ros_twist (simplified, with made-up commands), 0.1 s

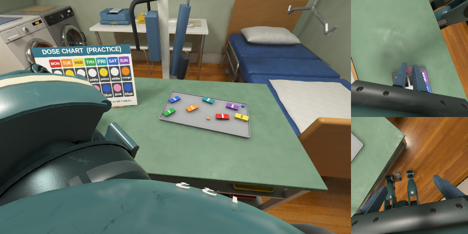R 375 -180 345, 0 0 -100, 0 -100 0, 110. L 94 605 61, 15 -56 -82, -97 -25 -1, 15. Base. Head 45 47. Camera 86 56 501, 48 48 -73, 71 -71 0

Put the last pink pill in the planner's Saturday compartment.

right_twist: {linear: {x: 0.000, y: 0.000, z: 0.000}, angular: {x: 0.00, y: 0.00, z: 0.00}}
right_gripper: {position: 0.110}
left_twist: {linear: {x: -0.132, y: 0.117, z: -0.001}, angular: {x: 0.00, y: 0.00, z: 0.00}}
left_gripper: {position: 0.010}
cmd_vel: {linear: {x: 0.000, y: 0.000}, angular: {z: 0.00}}
head: {pan: 0.00, tilt: 0.00}
